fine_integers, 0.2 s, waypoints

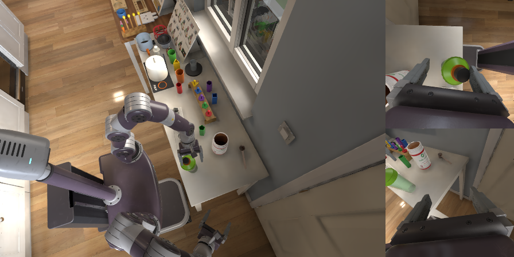R 378 -248 189, 61 54 -58, 66 -75 0, 94. L 346 56 188, -6 -42 -91, -99 13 0, 94. Base. Camera 307 -255 1228, 9 42 -90, 95 -30 -5
37817,-24849,18894,-23687,-8989,-12228,9400,34631,5587,18840,18337,-20993,4042,9369,0,0,0

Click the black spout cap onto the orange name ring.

37797,-24852,18899,-23579,-9106,-12129,9400,34586,5674,20432,18316,-20978,4124,9400,-20,9,-2
